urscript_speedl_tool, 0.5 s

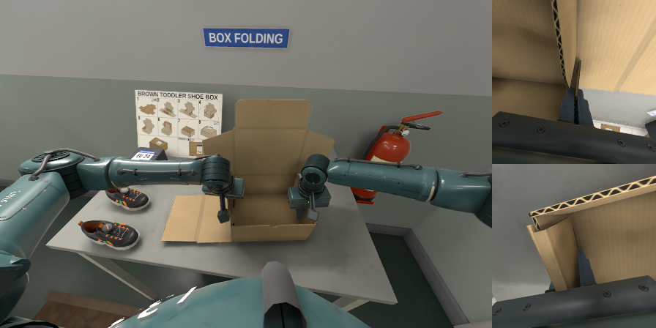R 188 501 316, 6 100 1, -100 6 -2, 15. L -55 451 360, 5 90 43, -99 -1 13, 3. Base. Head 9 41. Camera 532, 0 66 75, 100 0 0

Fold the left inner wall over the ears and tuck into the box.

speedl(in_tool([-0.001, -0.001, -0.030, -0.15, -0.01, -0.01]), a=5) # right
rq_move(239) # right
speedl(in_tool([0.012, 0.152, -0.117, 0.28, 0.41, -0.42]), a=5) # left
rq_move(204) # left
set_base([0.000, 0.000, 0.000])
set_head([0.00, 0.00])
